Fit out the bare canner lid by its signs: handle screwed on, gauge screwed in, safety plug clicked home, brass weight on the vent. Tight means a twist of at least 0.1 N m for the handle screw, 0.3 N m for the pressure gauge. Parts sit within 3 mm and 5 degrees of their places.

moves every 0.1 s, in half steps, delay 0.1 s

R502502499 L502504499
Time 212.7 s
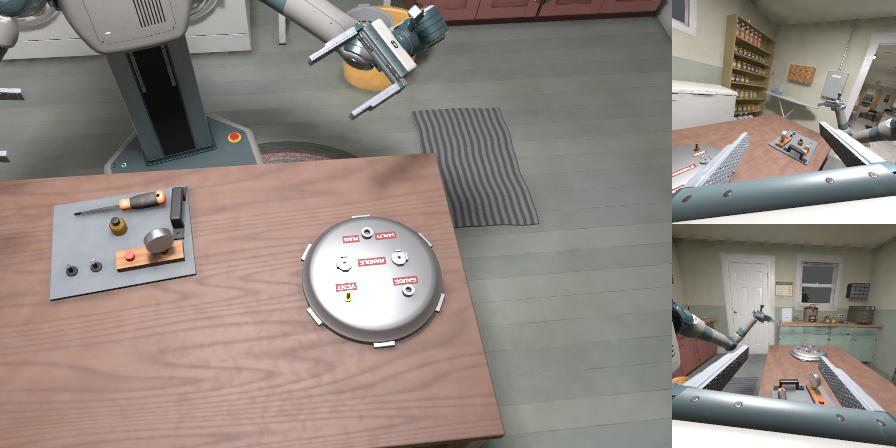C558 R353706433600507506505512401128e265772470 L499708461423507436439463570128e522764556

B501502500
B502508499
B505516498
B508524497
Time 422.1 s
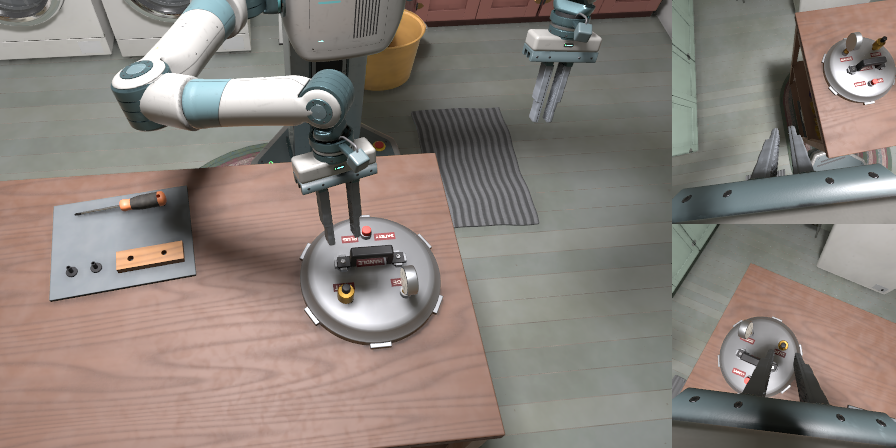C558 R506719382512594468407500464036e421682430 L607718453497593464400494493017e665673538

hold
hold
hold
hold
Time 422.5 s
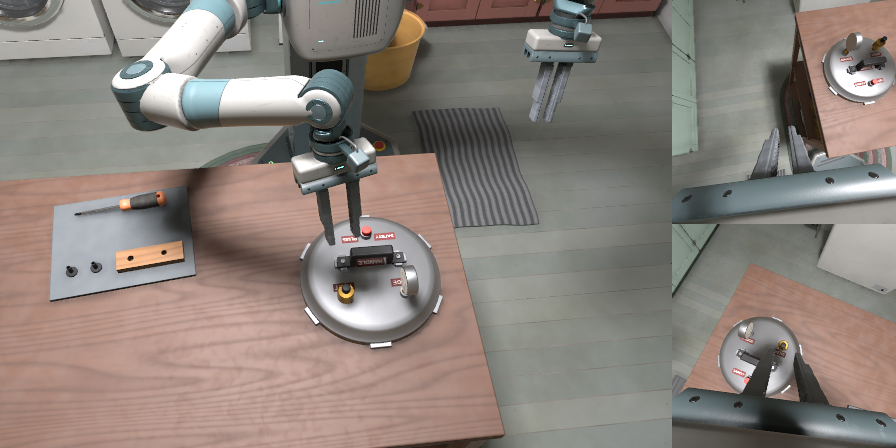C558 R506719382512594468407500464036e421682430 L607718453497593464400494493017e665673538

done
